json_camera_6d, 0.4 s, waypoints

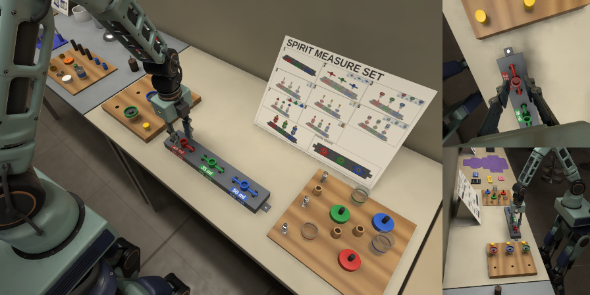R -122 -31 890, 7 61 79, 67 -62 42, 37. Base. Camera 1587, -6 -62 -78
{"arm": {"position": [-0.122, -0.031, 0.890], "rotation": [-0.743, -0.492, 0.454, 0.665, -0.617, 0.420], "gripper": 0.037}, "base": [0.000, 0.000, 0.000]}

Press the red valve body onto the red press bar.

{"arm": {"position": [-0.134, -0.073, 0.886], "rotation": [-0.608, -0.595, 0.525, 0.791, -0.512, 0.336], "gripper": 0.062}, "base": [0.000, 0.000, 0.000]}
